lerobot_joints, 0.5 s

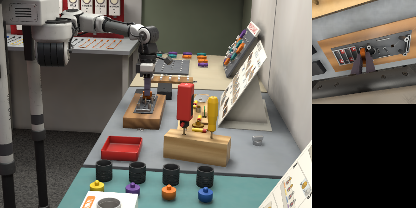R joints -99 100 88 130 -98 -85 -30, 547 207 944, 0 1 -100, 0 -100 -1, 11. Torso joints 651. Base. Camera 719 -1506 1405, -8 96 -28, 100 9 2
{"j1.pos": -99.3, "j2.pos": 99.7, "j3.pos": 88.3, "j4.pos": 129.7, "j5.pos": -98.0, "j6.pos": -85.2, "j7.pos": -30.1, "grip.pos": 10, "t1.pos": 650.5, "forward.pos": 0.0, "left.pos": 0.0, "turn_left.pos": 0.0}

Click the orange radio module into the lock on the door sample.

{"j1.pos": -99.6, "j2.pos": 99.1, "j3.pos": 89.2, "j4.pos": 129.6, "j5.pos": -97.0, "j6.pos": -84.8, "j7.pos": -29.9, "grip.pos": 0, "t1.pos": 650.5, "forward.pos": -0.1, "left.pos": 0.0, "turn_left.pos": 0.0}
